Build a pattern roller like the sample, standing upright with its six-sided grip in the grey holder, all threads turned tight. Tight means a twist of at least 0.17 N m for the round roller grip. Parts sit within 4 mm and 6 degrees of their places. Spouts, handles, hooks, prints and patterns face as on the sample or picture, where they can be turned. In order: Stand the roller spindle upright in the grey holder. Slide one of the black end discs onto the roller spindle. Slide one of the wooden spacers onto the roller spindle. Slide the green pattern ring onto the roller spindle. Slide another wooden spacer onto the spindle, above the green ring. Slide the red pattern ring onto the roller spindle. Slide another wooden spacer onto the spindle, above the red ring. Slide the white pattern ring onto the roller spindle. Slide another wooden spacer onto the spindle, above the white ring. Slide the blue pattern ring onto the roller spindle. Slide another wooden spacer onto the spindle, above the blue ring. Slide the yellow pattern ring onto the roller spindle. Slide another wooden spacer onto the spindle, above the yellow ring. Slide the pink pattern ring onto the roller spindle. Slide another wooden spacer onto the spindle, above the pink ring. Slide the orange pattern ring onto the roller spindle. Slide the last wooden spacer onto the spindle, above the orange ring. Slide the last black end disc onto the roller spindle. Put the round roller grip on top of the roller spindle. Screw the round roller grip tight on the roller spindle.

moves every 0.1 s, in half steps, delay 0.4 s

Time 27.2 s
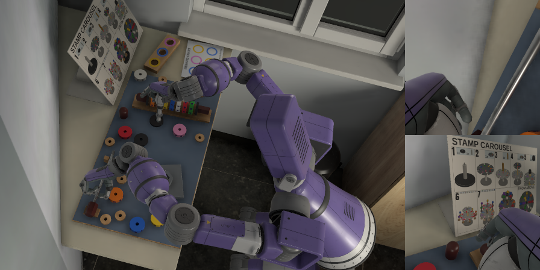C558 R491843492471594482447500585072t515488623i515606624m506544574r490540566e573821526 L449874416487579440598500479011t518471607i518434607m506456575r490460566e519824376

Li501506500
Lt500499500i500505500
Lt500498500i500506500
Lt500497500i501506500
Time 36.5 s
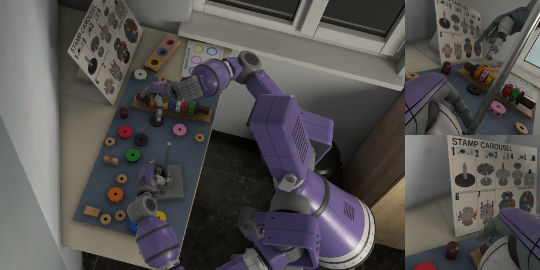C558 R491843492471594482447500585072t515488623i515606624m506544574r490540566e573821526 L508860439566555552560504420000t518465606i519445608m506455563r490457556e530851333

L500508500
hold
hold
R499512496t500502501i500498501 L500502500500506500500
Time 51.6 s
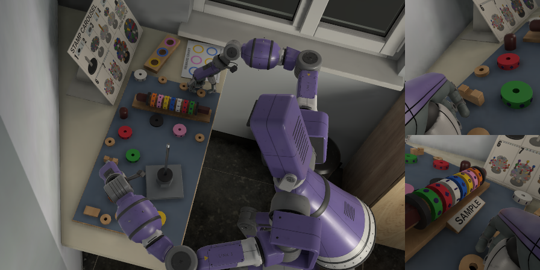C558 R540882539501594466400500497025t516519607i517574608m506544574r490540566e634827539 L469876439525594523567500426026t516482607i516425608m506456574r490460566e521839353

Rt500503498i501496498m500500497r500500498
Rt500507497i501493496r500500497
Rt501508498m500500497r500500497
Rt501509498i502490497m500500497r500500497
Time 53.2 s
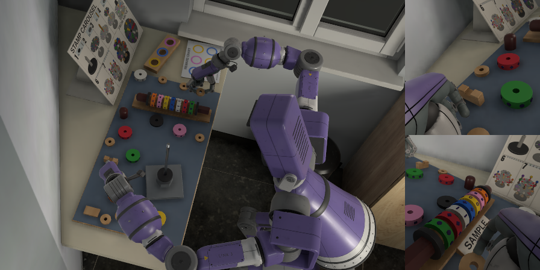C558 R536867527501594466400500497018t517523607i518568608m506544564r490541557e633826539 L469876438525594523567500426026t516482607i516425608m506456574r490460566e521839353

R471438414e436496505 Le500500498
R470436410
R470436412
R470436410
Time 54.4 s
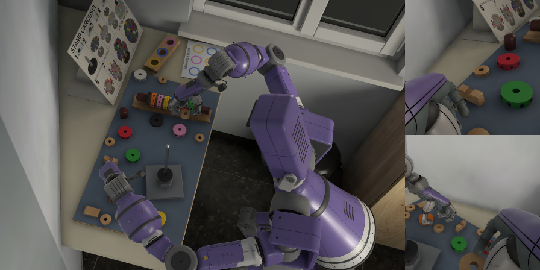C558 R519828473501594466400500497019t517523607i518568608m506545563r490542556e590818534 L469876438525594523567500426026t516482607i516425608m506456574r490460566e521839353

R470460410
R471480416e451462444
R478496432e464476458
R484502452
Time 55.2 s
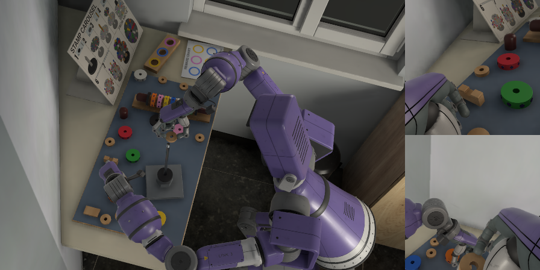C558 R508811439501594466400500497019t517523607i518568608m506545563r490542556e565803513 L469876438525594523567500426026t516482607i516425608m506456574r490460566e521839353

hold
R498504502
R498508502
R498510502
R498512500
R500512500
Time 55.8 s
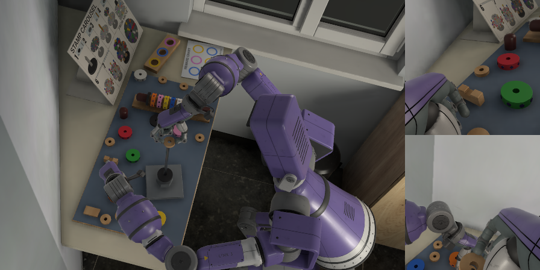C558 R507812437501594466400500497019t517523607i518568608m506545563r490542556e564803513 L469876439525594523567500426026t516482607i516425608m506456574r490460566e521839353

R500514500
R500512500
R500512500
R500512500
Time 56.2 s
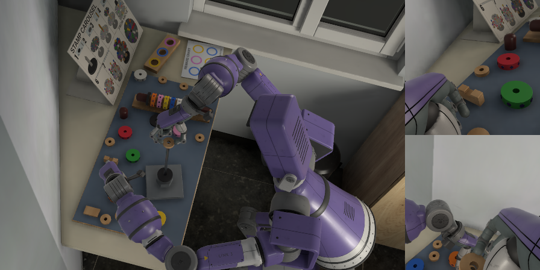C558 R507814437501594465400500497019t517523607i518568608m506545563r490542556e564804513 L469876438525594523567500426026t516482607i516425608m506456574r490460566e521839353

R500512502
R500512502
R500512500t502509497i501490496m500501499r500501499
hold
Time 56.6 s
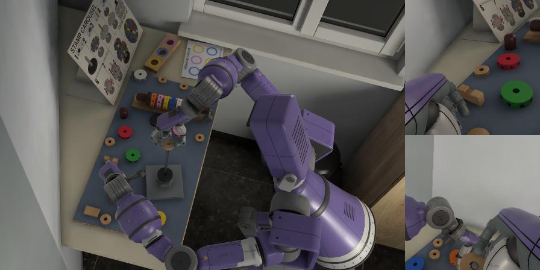C558 R507817437501594465400500497019t517523607i518568608m506545563r490542556e564806514 L469876438525594523567500426026t516482607i516425608m506456574r490460566e521839353

hold
R500500500
hold
R500504500
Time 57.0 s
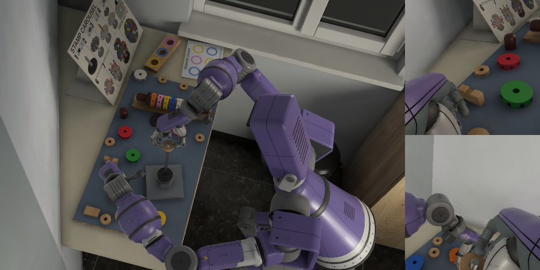C558 R507819437501594466400500497019t518523607i517568608m506545563r490543556e564807515 L469876439525594523567500426026t516482607i516425608m506456574r490460566e521839353

R500516500
R500534500
R500562500t499509496
R500586500e506540520
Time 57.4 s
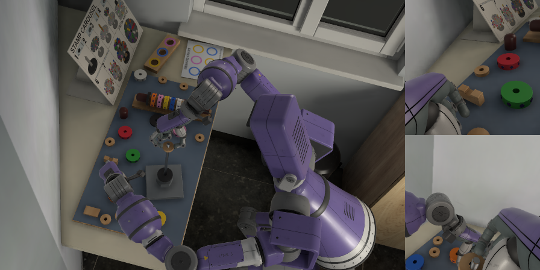C558 R507819437501594465400500497019t519523607i517568608m506546562r490543555e564807515 L469876439525594523567500426026t516482607i516425608m506456574r490460566e521839353

R500600500e506546518
R500602500e508546518
R500602500e505550513
R500598500
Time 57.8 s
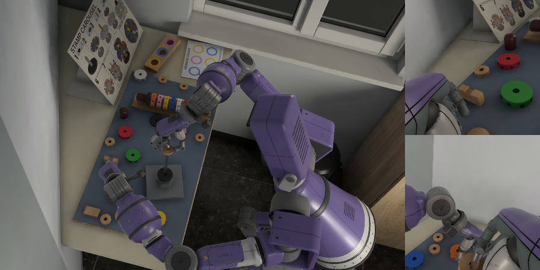C558 R507828437501594466400500496019t518523607i517568608m506546562r490543555e565813517 L469876438525594523567500426026t516482607i516425608m506456574r490460566e521839353

R502594500
R500582502
R500560500
R500534500t499507498i501492497
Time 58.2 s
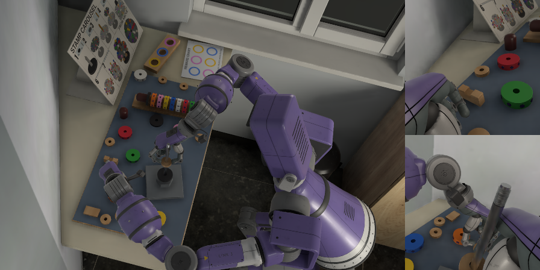C558 R507852437501594466400500497019t518523607i517569608m506546562r490543555e566823520 L469876438525594523567500426026t516482607i516425608m506456574r490460566e521839353

R500512500t500502499i500497499
Rt500499500i500501500
Rt500498500
R500498500t500497500i500502500
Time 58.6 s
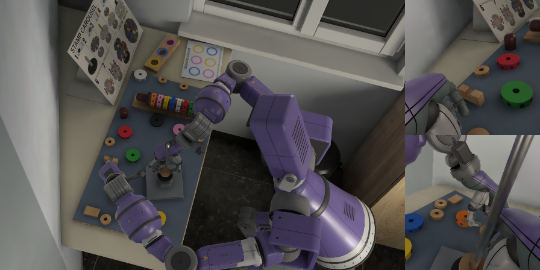C558 R507864437501594465400500497019t518523607i517569608m506546562r490543555e567830521 L469876439525594523567500426026t516482607i516425608m506456574r490460566e521839353

Rt500497500i500502500
Rt499495500i499506500m500499502r500499502
Rt499497500m500498506r500499505
Rt499499499m500498507r500497506
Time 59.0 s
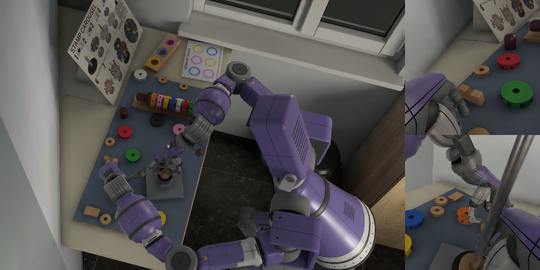C558 R507865437501594465400500497022t518521607i517570608m506546562r490543555e567831521 L469876438525594523567500426026t516482607i516425608m506456574r490460566e521839353

R500500502i500501499m500499507r500498507
R499498514m500500506r500499505
R499494533r500500504
R498490555500504500500e537488528
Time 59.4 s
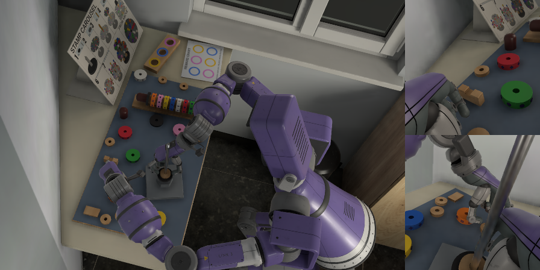C558 R507865437501594465400500497028t517517607i516576608m506544566r490542559e567830521 L469876438525594523567500426026t516482607i516425608m506456574r490460566e521839353

R491488570502510500500t499497501i499503501m500500501
R470498565500516500500t498493507i499507508
R444512553500522500500i499507508
R421526544500526500500
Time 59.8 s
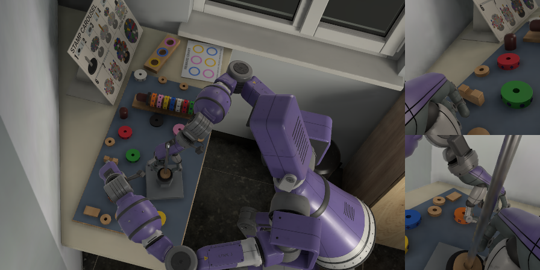C558 R507864441501594465400500497027t517518606i516576607m506543573r490540565e571830524 L469876438525594523567500426026t516482607i516425608m506456574r490460566e521839353

R414532541500526500500t500498503
R414538541500526500500e470512477
R420542538502526500500
R441536528502520500500
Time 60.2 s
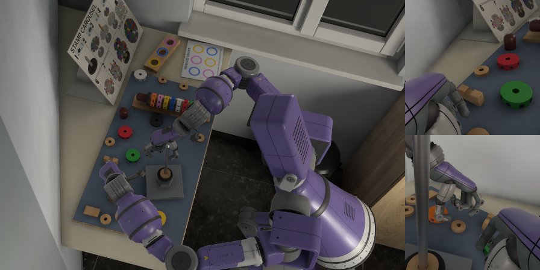C558 R498864454497594466400500509037t515511613i515583615m506543574r490540566e572831525 L469876439525594523567500426026t516482607i516425608m506456574r490460566e521839353

R462526516500514502500
R482514508
hold
hold
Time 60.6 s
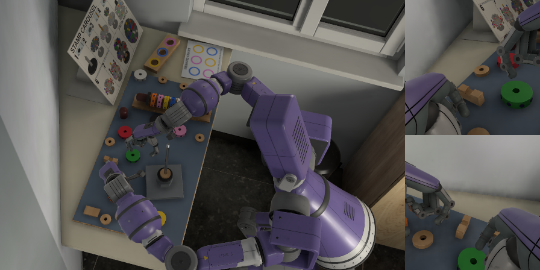C558 R482872462492594467404501526039t515510615i515584615m506543574r490540566e566833521 L469876439525594523567500426026t516482607i516425608m506456574r490460566e521839353

hold
R499510494
R496522489
R496528489
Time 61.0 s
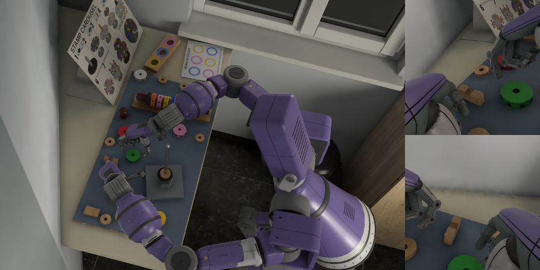C558 R478875463489594467405500530039t515510615i515584615m506543574r490540566e566835520 L469876439525594523567500426026t516482607i516425608m506456574r490460566e521839353

R499524494t500502496i500497496
R500518498t501505493i501495493
R500516500t501505493i501495493
R500510500t501504495i501496496
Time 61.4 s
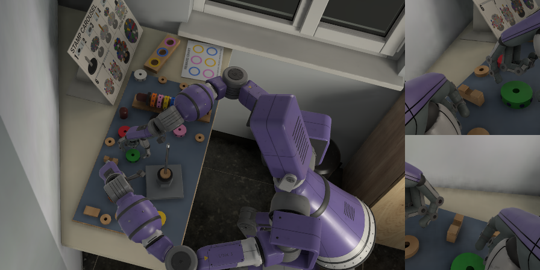C558 R478878462490594467405500530039t515510615i515584615m506543574r490540566e565836519 L469876438525594523567500426026t516482607i516425608m506456574r490460566e521839353

Rt499501502i499499501
Rt499503503i500496502m500500498r500500498
Rt499507502i500492500m500500497r500500497
Rt500508500i501491499m500500497
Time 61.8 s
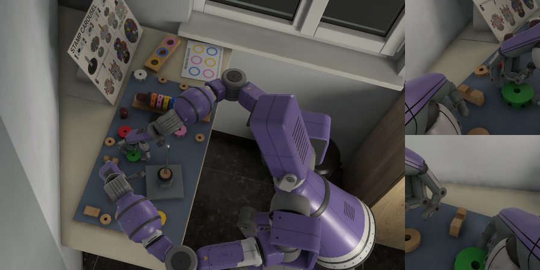C558 R478881461489594467405500530032t516515608i516579608m506543574r490540566e565838519 L469876439525594523567500426026t516482607i516425608m506456574r490460566e521839353

Rt500508499i501492498m500500497r500500497
Rm500500497r500500497
Rm500500497
R500500500m500500497r500500497
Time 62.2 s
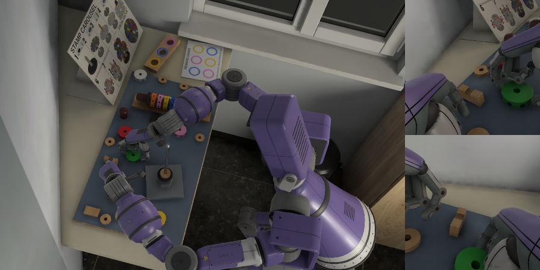C558 R478881461489594467405500530031t515515610i516578610m506543571r490540563e565838519 L469876439525594523567500426026t516482607i516425608m506456574r490460566e521839353

R500486500
R502464498m500500497r500501497
R510430492502496500500e499462504
R518406483500490500500e499450504
R523392478500486500500m500501498r500501499e500446502
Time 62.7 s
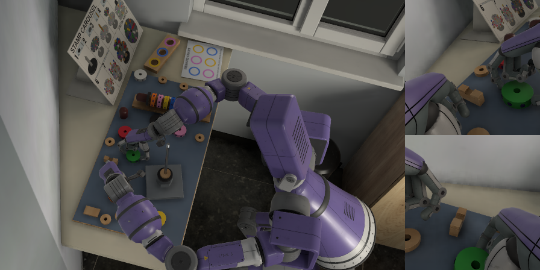C558 R478881461489594467405500530030t515515610i516578610m506544567r490540559e565838519 L469876438525594523567500426026t516482607i516425608m506456574r490460566e521839353

R527390477500484500500e500450500
R530388476500484500500e500448498
R528392475500484498500t501508498m500501499r500501499e497452493
R528388473500482500500e496446489
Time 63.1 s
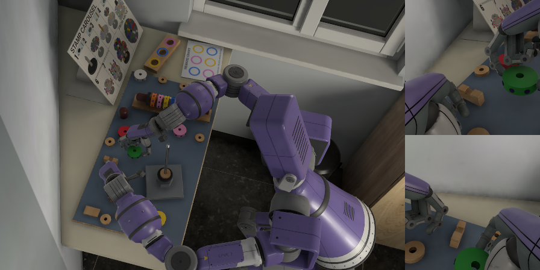C558 R480866459491594467404500527031t515515610i516578610m506544565r490541557e565829519 L469876439525594523567500426026t516482607i516425608m506456574r490460566e521839353

R528388473500482500500
R530392476500484500500
R530390474500484498500
R533398470500484498500
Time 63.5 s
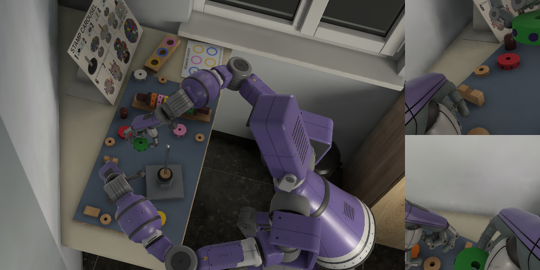C558 R486843454495594466401500515031t515515610i516578610m506545563r490543556e564819518 L469876439525594523567500426026t516482607i516425608m506456574r490460566e521839353

R538408465500484500500e498452479
R552440458e503460486
R562472450500496500500e507474495
R555496454
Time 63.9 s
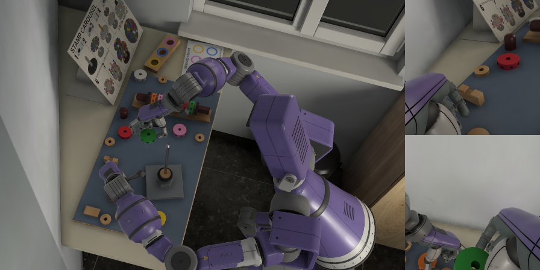C558 R493821449499594466400500504031t515515610i516578610m506545563r490543556e563808514 L469876439525594523567500426026t516482607i516425608m506456574r490460566e521839353

R538502467
R520502484
R508502493
hold
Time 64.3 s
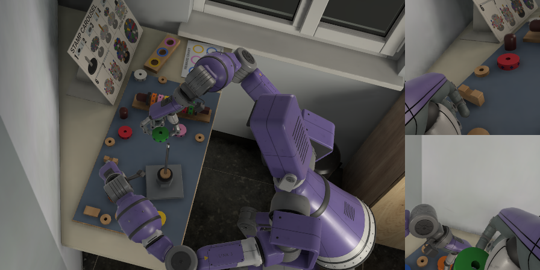C558 R504810440500594466400500498031t515515610i516578610m506545563r490543556e564802512 L469876439525594523567500426026t516482607i516425608m506456574r490460566e521839353

hold
hold
R498502500
R498506500
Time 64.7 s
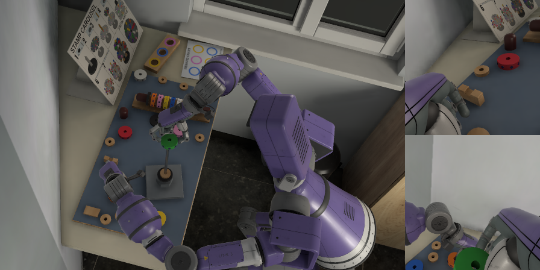C558 R507811437501594466400500498031t515515610i516578610m506545563r490543556e564802512 L469876439525594523567500426026t516482607i516425608m506456574r490460566e521839353

R498510500
R498512500
R500512500
R500510500
R500510500
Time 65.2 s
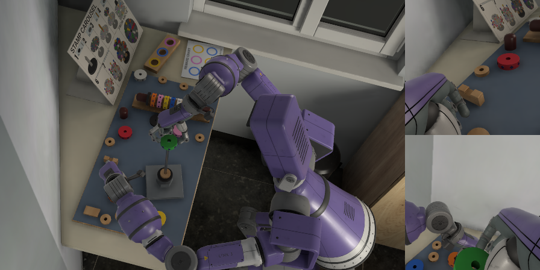C558 R507812437501594466400500498031t515515610i516578610m506545563r490543556e564803512 L469876438525594523567500426026t516482607i516425608m506456574r490460566e521839353

R500512500
R500512500
R500512500
R500510500
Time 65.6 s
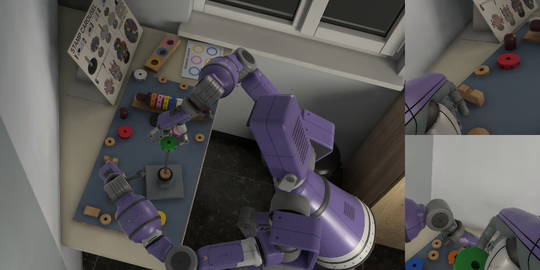C558 R507814437501594466400500498031t515515610i516578610m506545563r490543556e564804513 L469876438525594523567500426026t516482607i516425608m506456574r490460566e521839353

R500510500
R500506500
hold
hold
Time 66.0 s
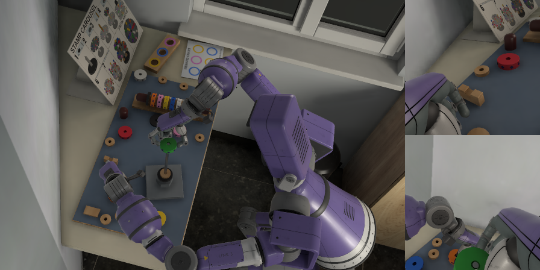C558 R507817437501594466400500498031t515515610i516578610m506545563r490543556e564805514 L469876438525594523567500426026t516482607i516425608m506456574r490460566e521839353

R500516500
R500534500
R500562500e506528518
R500580500
R500594500498500500500
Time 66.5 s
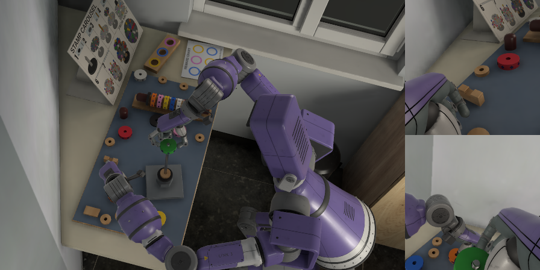C558 R507817437501594466400500498031t515515610i516578610m506545563r490543556e564806514 L469876438525594523567500426026t516482607i516425608m506456574r490460566e521839353

R500598500
R500600500
R500598500e507546514
R500590500
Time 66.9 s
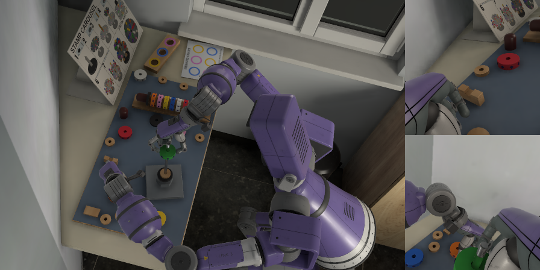C558 R507831437501594466400500498031t515515610i516578610m506545563r490543556e565814517 L469876439525594523567500426026t516482607i516425608m506456574r490460566e521839353

R500576500
R500552500
R500530500t501506499i501494499
R500512500t500502500i500498500
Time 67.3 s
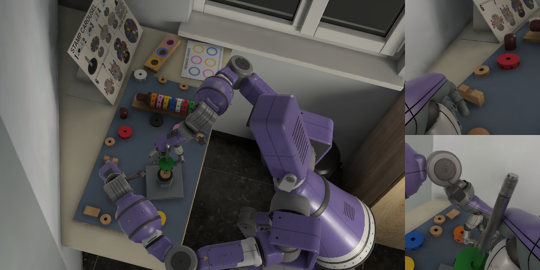C558 R507851437501594466400500497031t515515610i516578610m506545563r490543556e566824520 L469876438525594523567500426026t516482607i516425608m506456574r490460566e521839353

Rt500500501i500500501
Rt499499502i500501502
R500498500t499499504i500502504
Rt499499504i500502504
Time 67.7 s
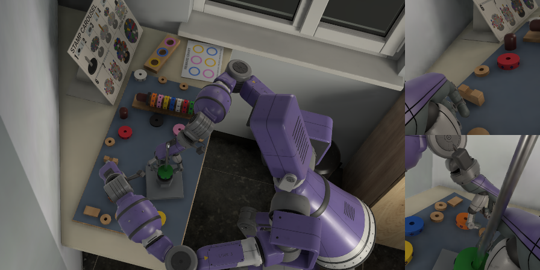C558 R507861437501594465400500497032t516515610i516578610m506545563r490543556e566828521 L469876439525594523567500426026t516482607i516425608m506456574r490460566e521839353

Rt499499503i500501503
R500500502t501499501i500501502m500499502r500499502
R501500516t501498500i500501501m500498506r500499505
R500498537t501500496i500499496m500498511r500498510
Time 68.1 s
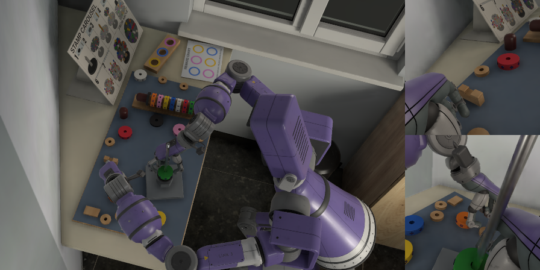C558 R507861437501594466400500498035t515513613i515581613m506545563r490543556e566828521 L469876439525594523567500426026t516482607i516425608m506456574r490460566e521839353

R500496566t501504492i501497492
R502494588i500497493r500499505e562496544
R506496604t500504495i500496496m500501502e577496549
R513498609t500500499i500499500
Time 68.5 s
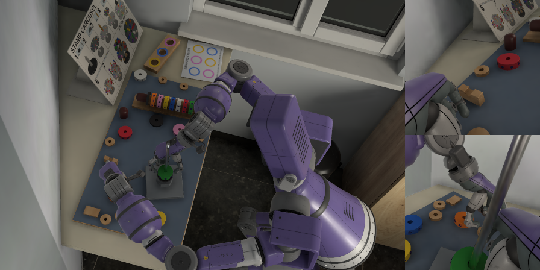C558 R507861441501594466400500497035t516512613i515581613m506543571r490541563e568828523 L469876438525594523567500426026t516482607i516425608m506456574r490460566e521839353

R519500612500498500500t500503500i501497499m500500499r500500499
R519502612t500501500i500499500m500500501r500500501
R517502612t500503499i500497499m500500499r500500499
R517502612t500500499i500499500m500500501r500500501
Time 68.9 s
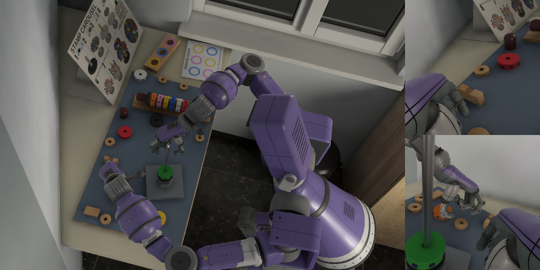C558 R508860460501594465400500498029t516517607i516577608m506544574r490540566e583828532 L469876438525594523567500426026t516482607i516425608m506456574r490460566e521839353

R517500610
R517500610t500499500i500501500e559494511
R519500610e554494507
R519500612e546494506
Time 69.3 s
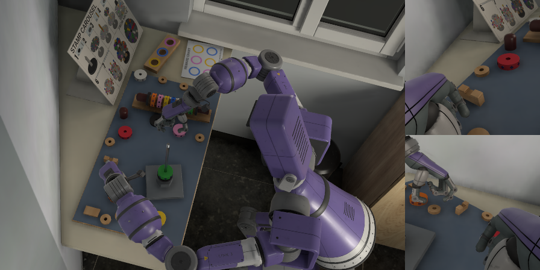C558 R512860483501594465400500497025t516519606i516575607m506544574r490540565e600830538 L469876439525594523567500426026t516482607i516425608m506456574r490460566e521839353

R519504610
R517502612
R519502612
R517502610
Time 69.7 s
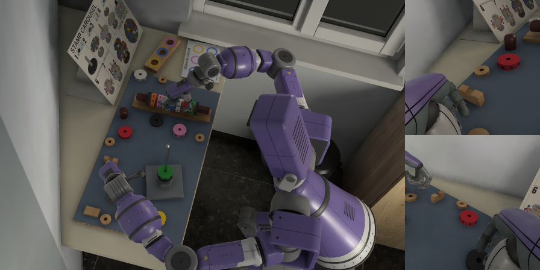C558 R515860505501594465400500497027t516518606i516576607m506543575r490540566e611829540 L469876439525594523567500426026t516482607i516425608m506456574r490460566e521839353

R518508608
R515520601
R513550581
R509574555
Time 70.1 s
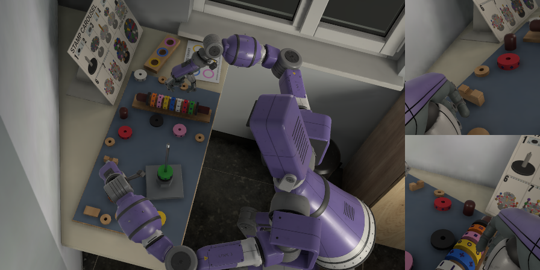C558 R519861529501594465400500497027t516518606i516576607m506543575r490540566e615829540 L469876438525594523567500426026t516482607i516425608m506456574r490460566e521839353

R506572530
R503552515
R501526504
hold
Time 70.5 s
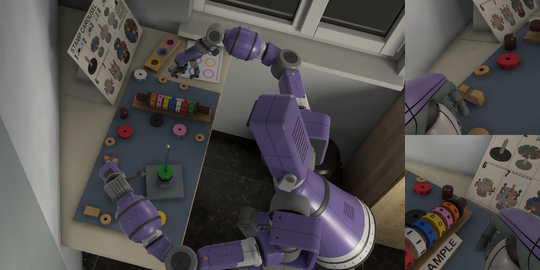C558 R522869545501594465400500497027t516518606i516576607m506543575r490540566e614831540 L469876439525594523567500426026t516482607i516425608m506456574r490460566e521839353

hold
hold
R501506496
R502514492
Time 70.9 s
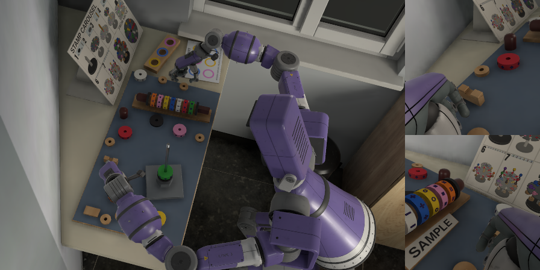C558 R522876547501594465400500497027t516518606i516576607m506543575r490540566e614833540 L469876438525594523567500426026t516482607i516425608m506456574r490460566e521839353

R504522491500498500500
R504524493
R503524497
R500518498t500502500i500497500
R500512500t501504500i501495500
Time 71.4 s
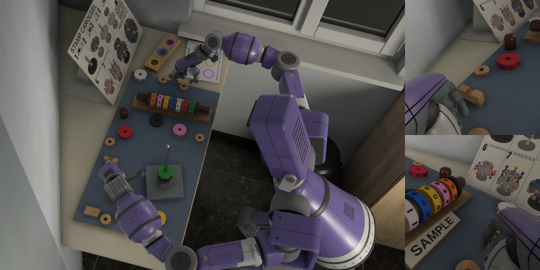C558 R522879546501594466400500496027t516518606i516576607m506543575r490540566e615833540 L469876439525594523567500426026t516482607i516425608m506456574r490460566e521839353

hold
Rt501503500i501495500
Ri500495500
R500500500i500498500
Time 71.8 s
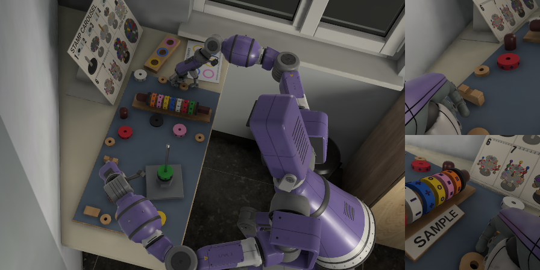C558 R523883545501594465400500496024t516520606i517573607m506543575r490540566e615834540 L469876439525594523567500426026t516482607i516425608m506456574r490460566e521839353

Rt499501499i500498499m500500499r500500499
Rt500505499i501495498m500500497r500500497
Rt500507498i501492497
Rm500500497r500500497
